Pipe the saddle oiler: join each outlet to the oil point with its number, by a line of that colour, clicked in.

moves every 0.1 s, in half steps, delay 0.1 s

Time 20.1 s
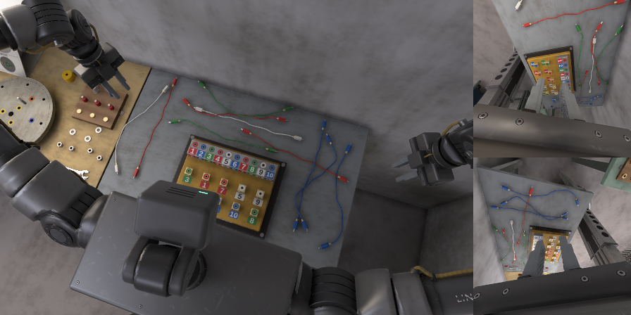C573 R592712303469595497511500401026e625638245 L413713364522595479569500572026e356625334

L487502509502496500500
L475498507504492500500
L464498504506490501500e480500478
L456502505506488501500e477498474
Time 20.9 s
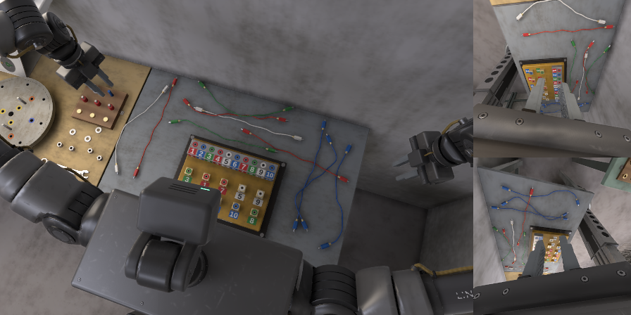C573 R592713303469595496511500401026e625639245 L398714367525596490557494582026e346628324

L434518499508482499500e455528459
L435526495506482497500e455534459
L439536493506482497500e455544459
L445544492504482498500e457548460
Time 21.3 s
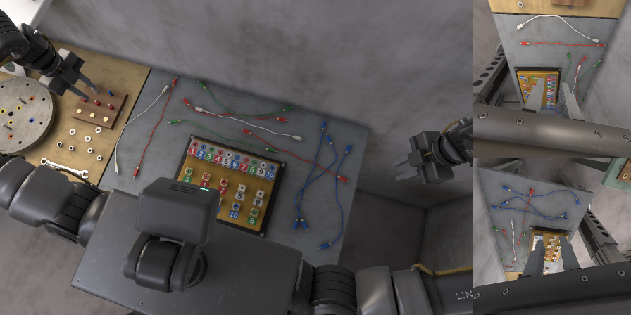C573 R592712303469595497511500401026e625638245 L385719366528596497545489589026e336635315

L453550489504482496500e462556464
L462558486502486496500e462564468
L476564484501488494500e469570477
L488570483499492494500e474576485
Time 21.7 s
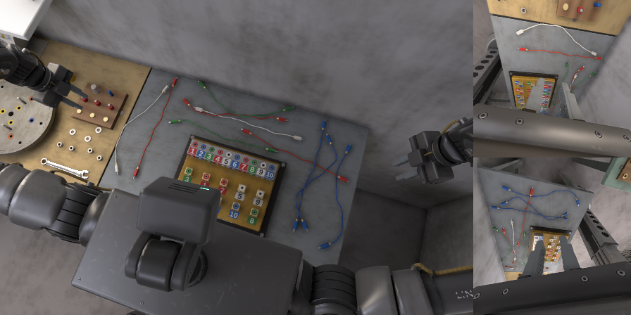C573 R592712303469595497511500401026e625638245 L376733363533595502534486593026e328648308

L502574486499496494500e481578492
L517578486498500496500e488582503
L529576489498502496500e498584514
L542572493498508496500e505578524
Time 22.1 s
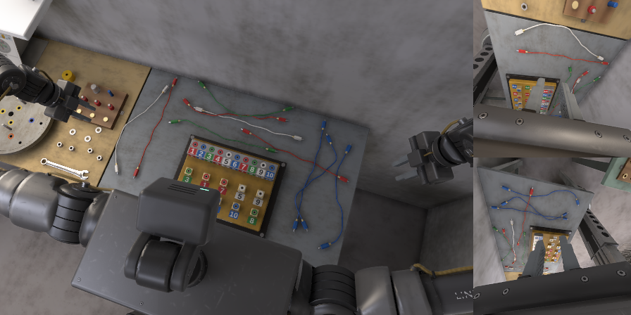C573 R592712303469595497511500401026e625639245 L379747361536593501533486593026e325665308

L552568496500512498500e514574535
L558566498498516500500e521572544
L563556501500518504500e528558551
L565546509503522506500e534544557
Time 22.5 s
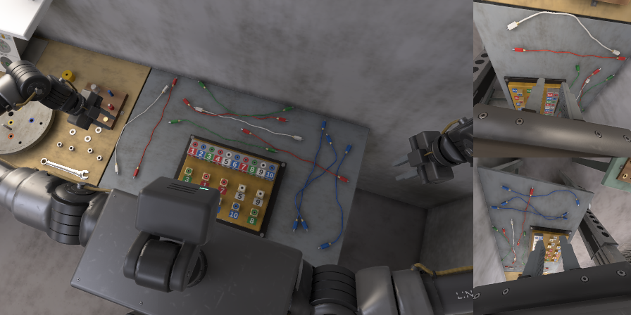C573 R592712303469595497511500401026e625638245 L391760361536593497543487589026e330679317

L561540509505524508500e539534560
L560534512505526510500e543526562
L552526515507526511500e545516562
L546518519509526513500e547504561
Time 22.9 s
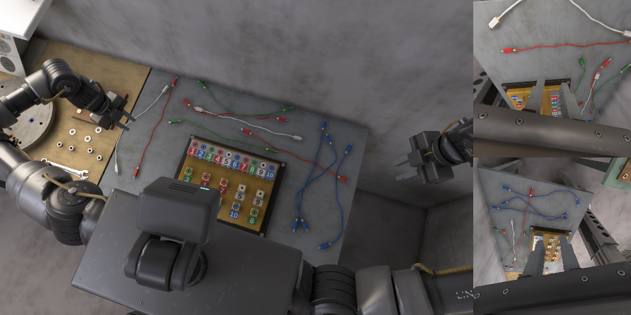C573 R592713303469595497511500401026e625638245 L403768363529596494560487579026e338685330

L539510524512526515500e549496559
L531504527512526517500e548486557
L521500528512524519500e548480553
L515494531514522519500e545474547
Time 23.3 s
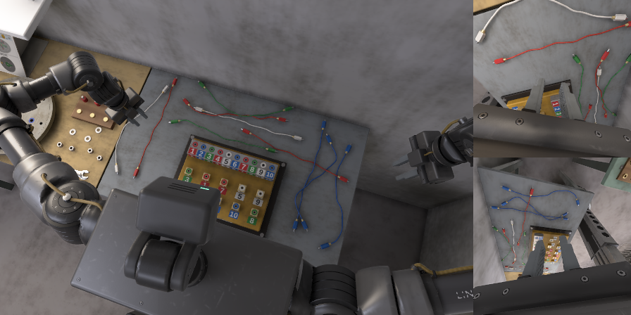C573 R592713303469595496511500401026e625638245 L410769369517599498574489566026e348683341

L509488531514522519500e545468543
L503486532514520519500e540464538
L499484532514518519500e540468534
L497484530512514517500e535470528
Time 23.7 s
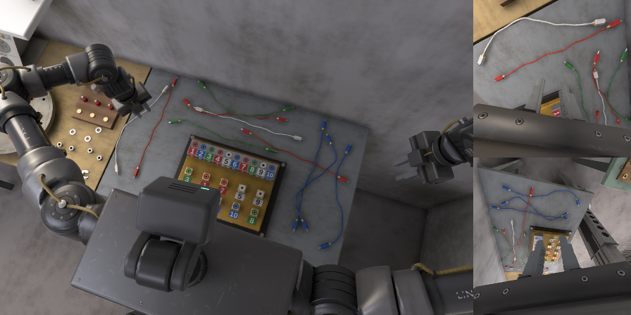C573 R592713303469595496511500401026e625638245 L411766376502600507585494552026e356676349

L495482529510512515500e526470521
L495484525509510513500e524472520
L494486521509510511500e519476512
L496488515507508509500e513484509
